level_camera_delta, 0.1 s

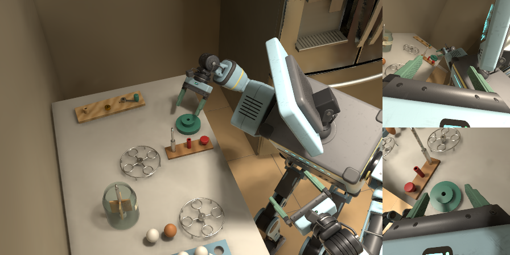R -30 1286 1282, -43 68 -59, -81 0 58, 87. L 261 1004 685, -47 7 88, 81 -36 46, 110. Base. Camera 1372, -1 74 67, 100 1 0

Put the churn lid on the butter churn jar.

R521506511500500499500 L500500500 B500500500
